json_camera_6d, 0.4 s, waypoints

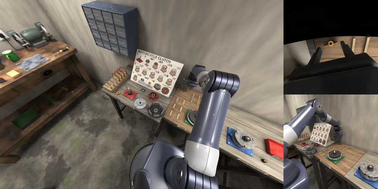R 403 -58 857, 2 50 87, 94 27 -18, 64. Base. Camera 715, 0 -58 -82
{"arm": {"position": [0.403, -0.058, 0.857], "rotation": [0.328, -0.823, 0.463, 0.944, 0.273, -0.183], "gripper": 0.064}, "base": [0.000, 0.000, 0.000]}

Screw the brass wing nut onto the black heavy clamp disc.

{"arm": {"position": [0.403, -0.044, 0.882], "rotation": [0.328, -0.823, 0.463, 0.944, 0.273, -0.184], "gripper": 0.064}, "base": [0.000, 0.000, 0.000]}
